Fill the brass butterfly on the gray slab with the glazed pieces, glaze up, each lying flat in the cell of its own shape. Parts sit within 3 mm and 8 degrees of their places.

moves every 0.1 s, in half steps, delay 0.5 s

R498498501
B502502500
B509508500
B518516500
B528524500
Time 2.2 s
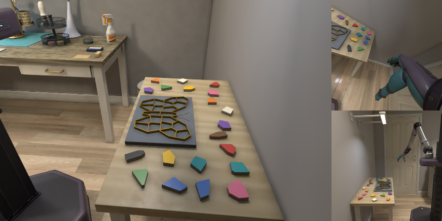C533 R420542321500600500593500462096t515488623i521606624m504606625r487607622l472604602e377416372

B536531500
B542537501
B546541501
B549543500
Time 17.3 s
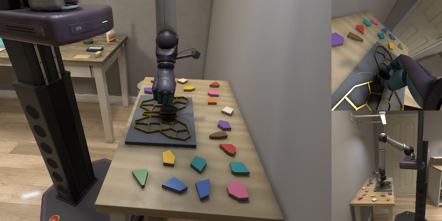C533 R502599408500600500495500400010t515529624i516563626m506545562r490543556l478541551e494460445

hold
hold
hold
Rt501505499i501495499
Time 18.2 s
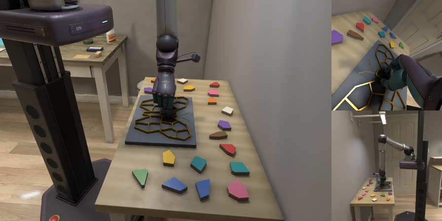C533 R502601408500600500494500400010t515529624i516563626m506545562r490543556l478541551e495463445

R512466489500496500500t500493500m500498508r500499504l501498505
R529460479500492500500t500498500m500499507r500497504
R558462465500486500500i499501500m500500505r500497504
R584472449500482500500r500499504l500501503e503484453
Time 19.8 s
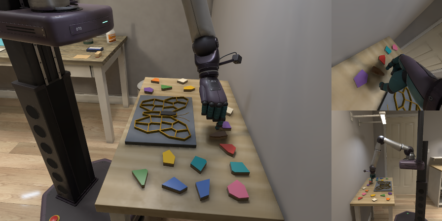C533 R541598385500600500521500402028t515517625i515577626m506543574r490540566l478539559e500465422

R500512500500498500500t500505500i500494500
R500524500
R500530500t500505500i500493500
R500524500502498499500t500505500i500493500
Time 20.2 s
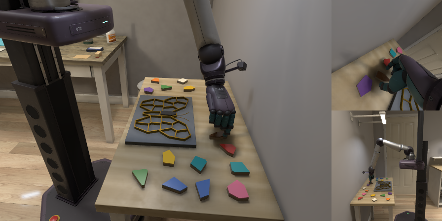C533 R544601384500600500523500403028t515517625i515577626m506543574r490540566l478539559e501469421

R499514498t500504500i500493500
Rt499505500i500493500
Rt500505500i501493500
Rt500505500i501493500
Rt500502499i500496499
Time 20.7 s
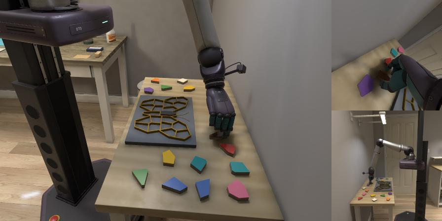C533 R544605384500600500524500403020t515522625i515570626m506543574r490540566l478539559e502472421

R497496500t501506498i501493497m500500499r500500499l501500499
R497482500t501510497i502490496m500500497r500500497l501500497
R494464502
R479442508500504500500i501491498m500500497r500500497e483446510
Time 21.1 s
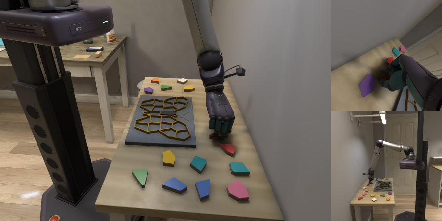C533 R544606384500600500525500403012t515527625i515564626m506543574r490540566l478539559e503473421

R454430519500510500500m500500497r500500497l501500498
R417438536500514500500m500500497l501501498
R382456552500518500500m500500497r500500497l500501498
R356476563500520500500m500500497r500500497l500500498e471454576
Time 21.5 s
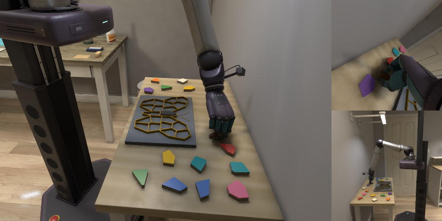C533 R544606384500600500525500403010t515527624i516561625m507543573r490540565l479539558e502473421

R345488569500522500500e472470587
R339498571500522503500m500500497r500501497l500501498e473482592
R339504571501524502500
R348512564501522502500
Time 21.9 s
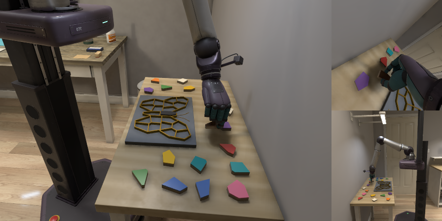C533 R539596387500600500521500402010t515528624i515562626m507544569r490540561l479539555e499462424

R367518555500522500500m500501498r499501499l500501499
R402522539498516501500
R438520523498512501500
R468514511r500502499l500500499
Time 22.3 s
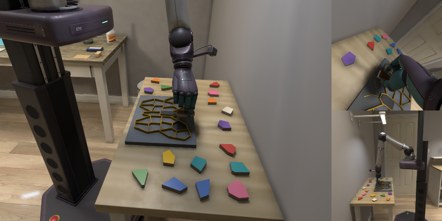C533 R511593399500600500508500400010t515528624i515562626m507544566r490540558l479540553e493456442

hold
R493502500501500502500
hold
hold
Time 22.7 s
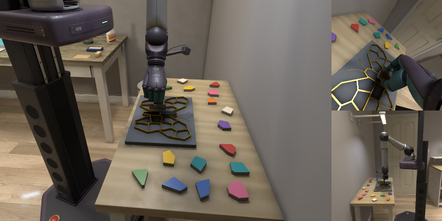C533 R491596407501600500496500400011t515528624i515562626m507545563r490541557l478542552e491459452

hold
R497502500
R496504498
R496508498
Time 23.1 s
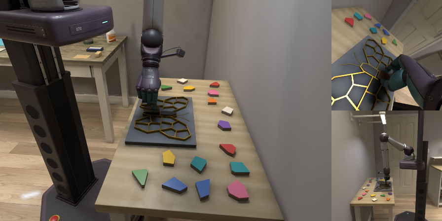C533 R489598408500600500495500400011t515528624i515562626m507545563r490543556l478542551e491460452

R498510497e501514512
R499510498
R499510498
R497510500
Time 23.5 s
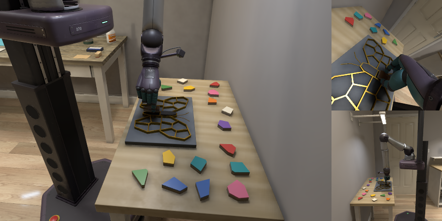C533 R489598408500600500495500400011t515528624i515562626m507545563r490543556l478542551e491460452

R497512500
hold
hold
hold
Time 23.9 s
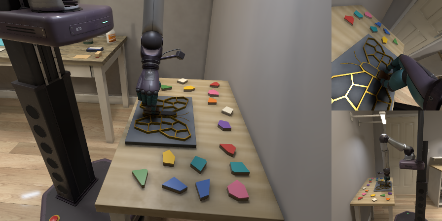C533 R489599408500600500495500400011t515528624i515562626m507545563r490543556l478542551e491462454

R497500500
hold
hold
hold
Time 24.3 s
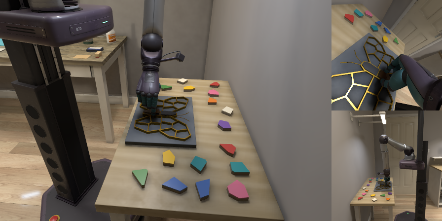C533 R489601408500600500495500400011t515528624i515562626m507545563r490543556l478542551e492464455

hold
R498500501
hold
hold
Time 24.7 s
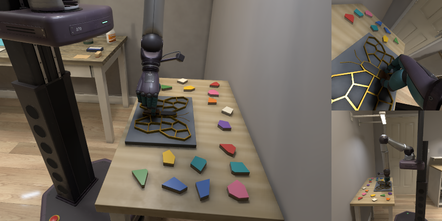C533 R489601408500600500495500400010t515528624i515562626m507545563r490543556l478542551e492464455

Rt500506499i501492498
R497498500t500502499i500497499
Rt500499500i500501500
R497494500t500497500i500503500
R497486500t500495500i500505500
R500476500500498500500t500484500i500519499m500500502r500498504l501499504
R516466508500484500500t500486500i500517499m500499507r500499503l500499503
R536460518502466499500t500491500i500512499m499500507r500498507l501498506
R569464536502444499500i500503500m499500506r500499504l500499503
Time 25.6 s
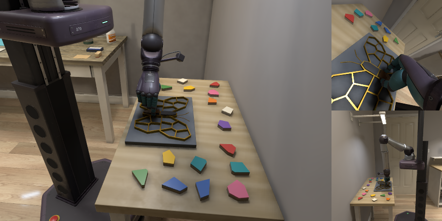C533 R489601408500600500495500400012t515527624i515564626m507545563r490543556l478542551e492464455

R597474551500428500500m500500505r500500504l500500503e464480549
R622486562499418498500r500500502l500500502
R631492568499414498500r500500502
R636496571499414498500r500500502
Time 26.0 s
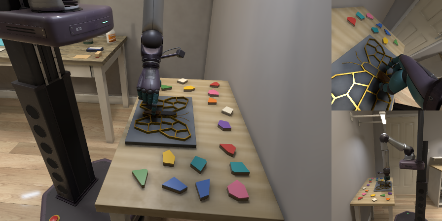C533 R490597409500600500499500400034t515513624i515581625m507544568r490542559l478541554e491461454

R638498570500414500500r500500502l501500501
R639502572502414499500r500499501
R637508568502414499500r500499501
R627522566502414499500l500500501
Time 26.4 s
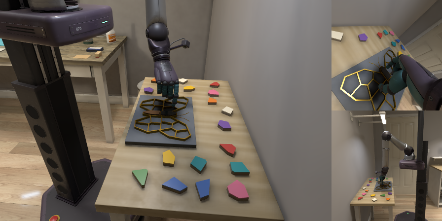C533 R506594418499600500538500408036t515512624i515582626m506544574r490541564l478540558e485456460

R613534556500418497500
R581538540500436497500
R551536525502458496500
R523524511503478498500
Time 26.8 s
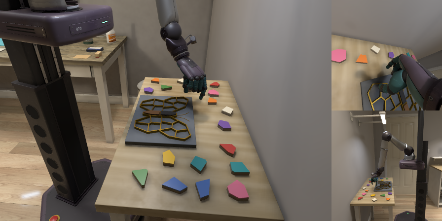C533 R529594429499600500577501436036t515512624i515582626m507544574r490540566l479539559e485458462

R508512504
hold
hold
hold
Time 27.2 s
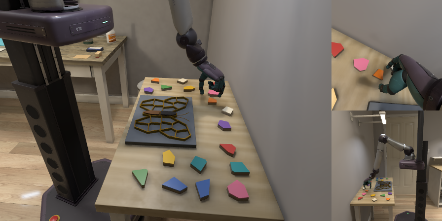C533 R546599438499600499597501474036t515512624i515582626m507544574r490540566l479539560e493462450

R497512500500498500500t500505500i500495500
R496524501
R496528501t500505500i500495500
R497522500t500504500i500494500
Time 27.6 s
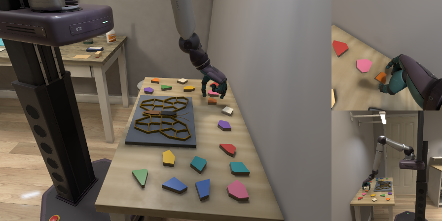C533 R548601439500600500598500480036t515512624i515582626m507544574r490540566l479539560e496465444

R497512500t500504500i500494500
R499504498i500494500
Rt500503500i500494500
Rt500504500i500494500
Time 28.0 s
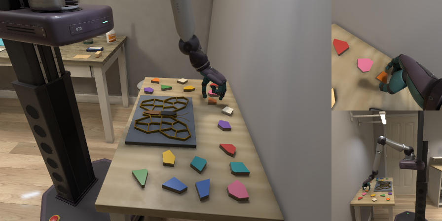C533 R548604440500600500598500481030t515516624i515577626m507544574r490540566l479539560e497467444

Ri500494500
R497496500t500504500i500498499
R497482500i501495498r500500499
R493464498t500507498i501491497m500500497r500500497l500500498
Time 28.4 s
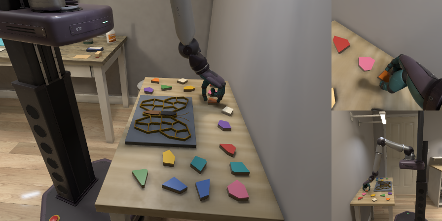C533 R548606440500600500598500481022t515520624i515571626m507544574r490540566l479539560e498469444

R481442494500498500500t500508498i501490498l501500497
R462430488500494500500t500509498m500500497r500500497
R432438478500492500500m500500497r500500497l501501497
R404456471500490500500m500500497r500500497
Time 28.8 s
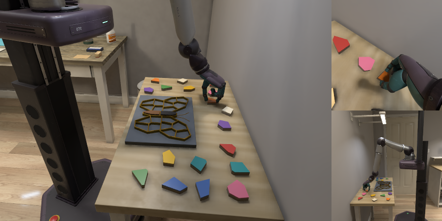C533 R548606440500600500598500481019t515522625i515568626m507544574r490540566l479539560e498469444

R381476466500488500500m500500497r500500497l500500498
R371490463500488500500m500500497r500500497l500500498
R368498462502488499500
R368504462503488500500m500500497r500501497l500501498
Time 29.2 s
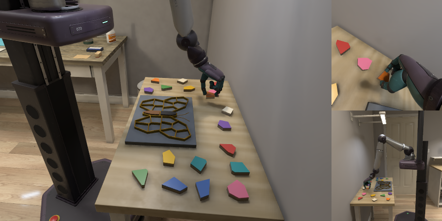C533 R543596438500600500599500483018t515522624i515566625m507544570r490540562l479540556e495459441

R376512467503488500500
R390518469501488502500m500500497l500501498
R419522477500490500500
R448520486t501509498i501492498m500501498r500501499
